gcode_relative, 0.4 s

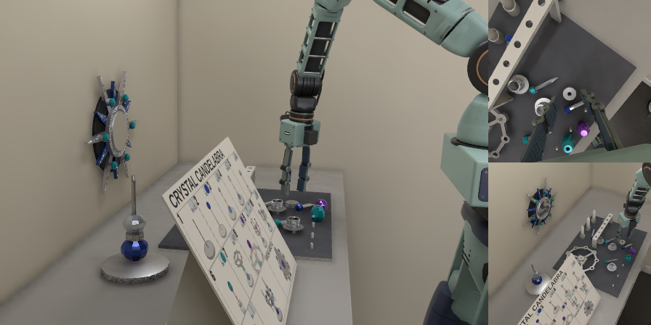R 424 -352 867, 6 -6 -100, -64 -77 0, 52. Base. Camera 337 1082 1268, 15 -96 -23, -99 -16 2

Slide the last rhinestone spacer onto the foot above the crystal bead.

G91 G1 X2.1 Y-0.6 Z-31.2
